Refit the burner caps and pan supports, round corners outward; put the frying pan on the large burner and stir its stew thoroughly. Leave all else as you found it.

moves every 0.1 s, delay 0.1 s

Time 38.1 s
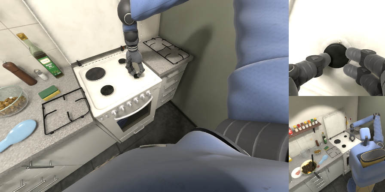C555 R487619387504600498414504551022t500478679i515524677m485522676e583493376

hold
R499503498
hold
R500503499
R500503500
R499503500
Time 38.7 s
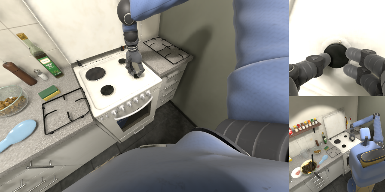C555 R487619387504600498414505551022t500478679i515524677m485522676e583493376

R498503499
R499503499
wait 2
R499501498t500507498i500495499m500494498
R499499498t500501500i500500501m500500501
R499498499t500498500i500502500m500502500
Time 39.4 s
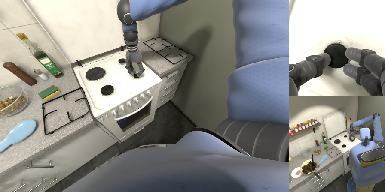C555 R486619387504600498414505551022t500478679i515523677m485522676e582493376

Rt500497500i500503500m500503500
R500497498t500495500i500505500m500505500
R500496498t500488499i500509500m500509500
Rt500487498i500511501m500511501
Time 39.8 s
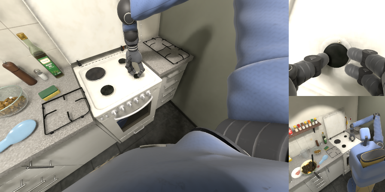C555 R487619386504600498414504551030t500474679i515527677m485526677e583493376

Rt500492498i500507501m500507501
Ri500502501m500502501
Rt500501499i500498500
R499497499t500505499i500496500m500497500
R499489499t500502500i500499500m500499500e502493497
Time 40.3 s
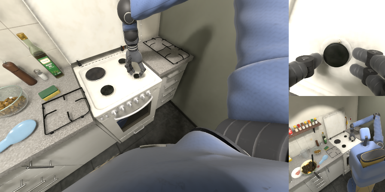C555 R487618386504600498414504551047t500464677i515535678m485533678e583493375

R500478500t500507499i500495499m500495499e505487493
R505467505500498501500t500502500i500497500m500497500e512485490
R511464514500496501500t500506499i500495499m500496499e518485488
R521475527500493502500t500499501i500499501m500500501e524493490
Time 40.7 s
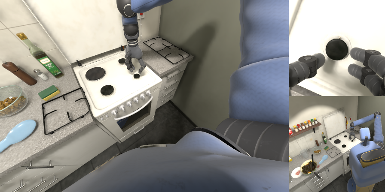C555 R488610388503600498413503550038t500470676i515530678m485530677e586487372

R528490537500490502500e528503493
R531497542500490503500e528508495
R532499542501490503500t500499500e525507495
R532498541502489502500e522506495
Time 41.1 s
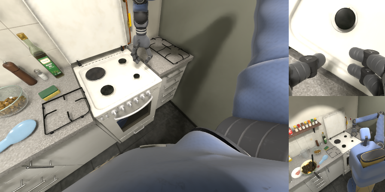C555 R499603403499600498407500538038t500469677i515529679m485530678e598486368

R531498540502489502500e519507496
R531498541501490503500e517507496
R532498542501490503500e514507497
R532498542501489502500e510507499
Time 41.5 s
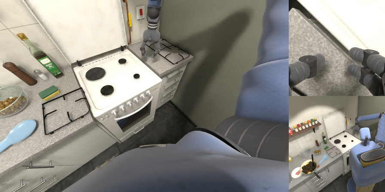C555 R514603422494600498403495522038t500469677i515529679m485530678e607488366

R532498542501489503500e507507500
R532499542502490503500e504506501
R531498541502490502500e501508504
R531497541502489502500e500518509
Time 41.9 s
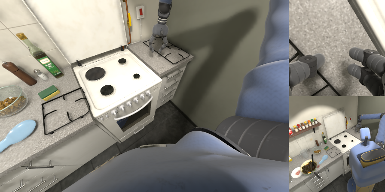C555 R528603441490599497401490505038t500469677i515529679m485530678e610490365

R531498541501489502500
R532500541501490503500
R530498541502490503500
R530498540502490502500
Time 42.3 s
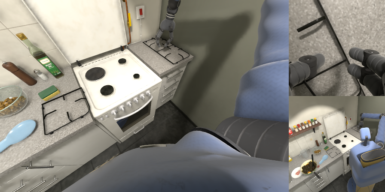C555 R543603460486599496402485489038t500469677i515529679m485530678e608496368

R527498536501491502500
R520498527501493501500
R513498518502495500500
R505497508
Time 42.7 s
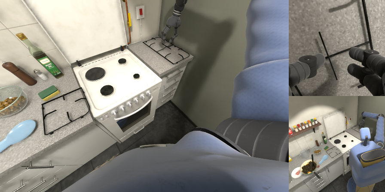C555 R555603476482598494405481475038t500469677i515529679m485530678e599499373

hold
hold
R499499498500500500500
hold
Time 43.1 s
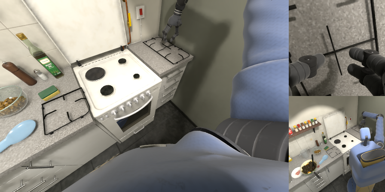C555 R557603478482598495406482473038t500469677i515529679m485530678e598499374

R499503498
R499511498
R499520498
R498527498500500499500
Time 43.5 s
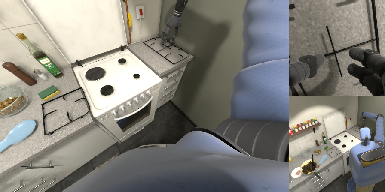C555 R557606478482598494406481473038t500469677i515529679m485530678e598501374

R498526498e500526509
R499519499e501526508
R500510498
R499502498
